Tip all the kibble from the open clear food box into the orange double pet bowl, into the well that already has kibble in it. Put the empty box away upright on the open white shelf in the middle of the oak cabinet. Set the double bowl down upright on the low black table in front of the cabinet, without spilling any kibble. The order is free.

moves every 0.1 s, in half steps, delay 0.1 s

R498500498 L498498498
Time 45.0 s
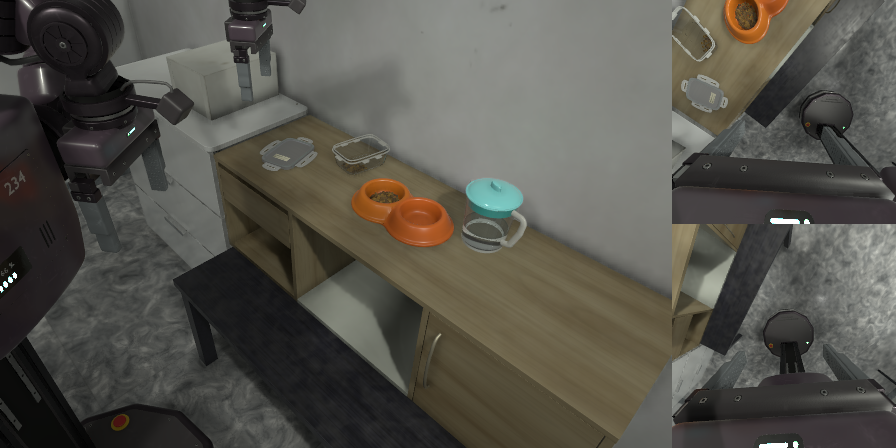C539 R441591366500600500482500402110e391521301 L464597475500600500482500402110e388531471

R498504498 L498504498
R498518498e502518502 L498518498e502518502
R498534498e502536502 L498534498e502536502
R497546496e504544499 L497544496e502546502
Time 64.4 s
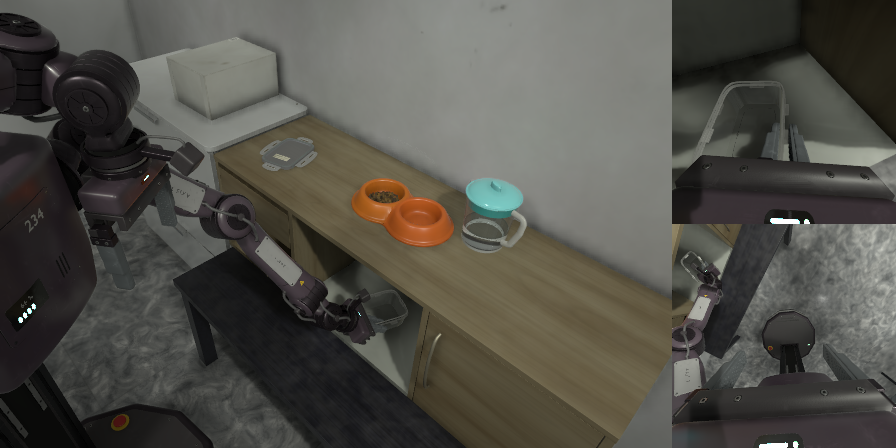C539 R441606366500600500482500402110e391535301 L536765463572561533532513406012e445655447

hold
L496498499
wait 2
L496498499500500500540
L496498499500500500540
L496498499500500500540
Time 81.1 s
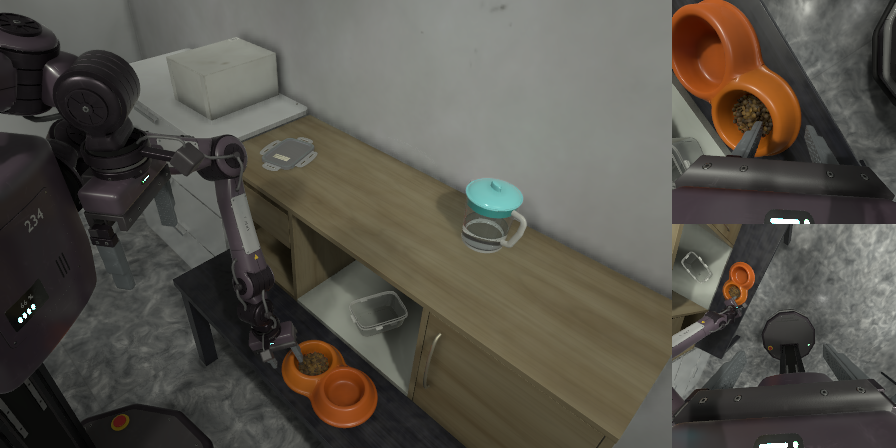C539 R441606366500600500482500402110e391536302 L471769439530595502405530495060e439637477

L489416498e483448538
L489420498e480454532
L492434500e477466527
L496454499
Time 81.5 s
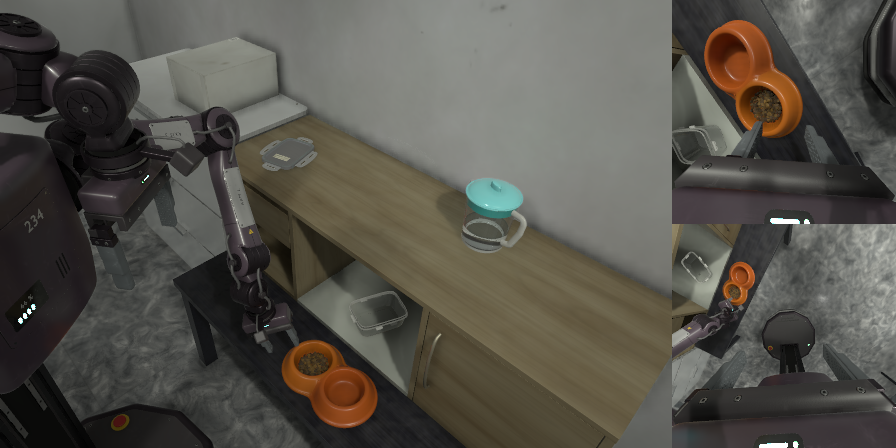C539 R441606366500600500482500402110e391536302 L470752439530595501405530495060e434626486

L496474499
L498488498
hold
hold
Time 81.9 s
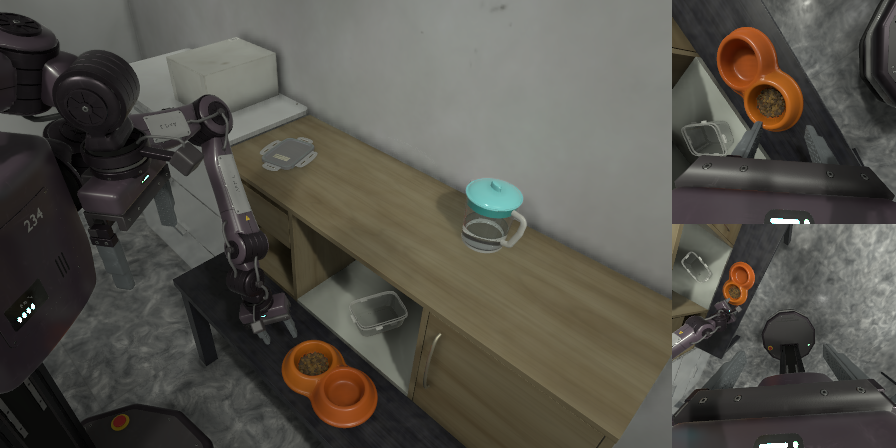C539 R441606366500600500482500402110e391536301 L469745439530595501405530495060e431622489

hold
hold
hold
hold
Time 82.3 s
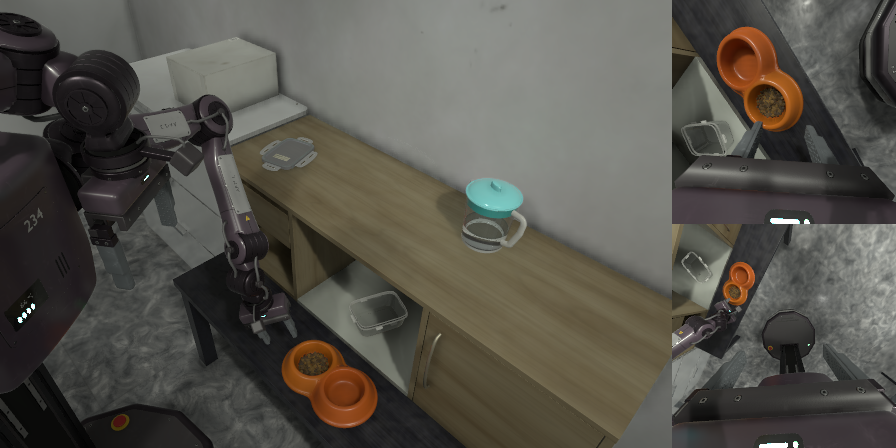C539 R441606366500600500482500402110e391536301 L469745439530595501405530495060e431622489

hold
hold
hold
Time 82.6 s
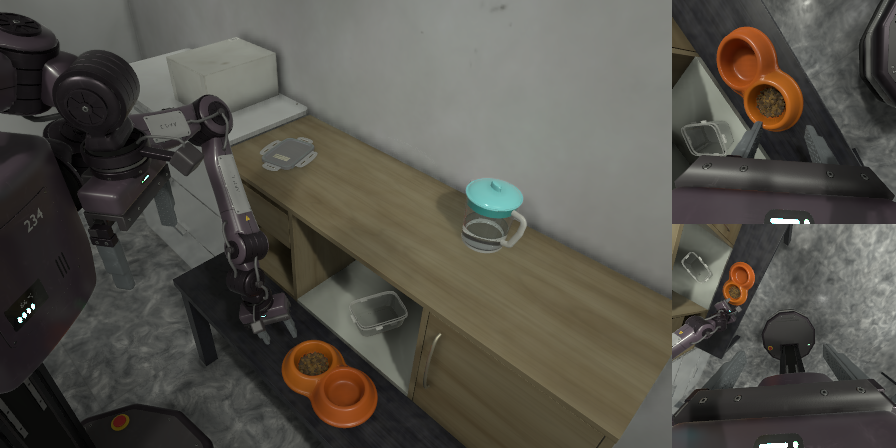C539 R441606366500600500482500402110e391536301 L469745439530595501405530495060e431623489

hold
hold
hold
hold
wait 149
done
